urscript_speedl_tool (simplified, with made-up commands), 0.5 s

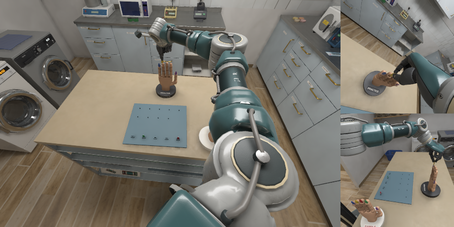R -47 441 737, 1 100 4, 13 -4 99, 0, tips 15 41 124, 17 55 125, 6 45 63, -10 43 56, -22 42 51. Base. Camera 717, 0 80 60, 100 0 0

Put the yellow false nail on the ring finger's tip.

speedl(in_tool([-0.001, 0.008, 0.003, -0.01, 0.00, 0.00]), a=5)
rq_move(255)
set_thumb([0.000, 0.000, 0.000])
set_index([0.000, 0.000, 0.000])
set_middle([0.000, 0.000, 0.000])
set_ring([0.000, 0.000, 0.000])
set_little([0.000, 0.000, 0.000])
set_base([0.000, 0.000, 0.000])
